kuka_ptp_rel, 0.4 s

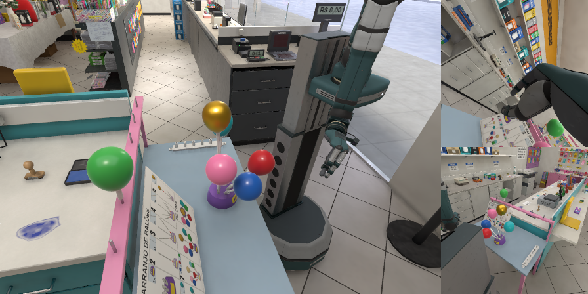R joints 56 42 142 -80 -17, 333 -403 191, 21 -63 -75, 61 -51 60, 15, tips 15 26 125, 16 68 126, 6 43 74. Torso joints 829. Base. Camera 627 -946 673, -69 41 -60, 49 87 3

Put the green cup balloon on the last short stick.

PTP_REL {A1 0.00, A2 0.04, A3 -0.11, A4 0.10, A5 0.00}
GRIP(15.1)
SET_base({forward 20.6, left -0.6, turn_left -3.66})
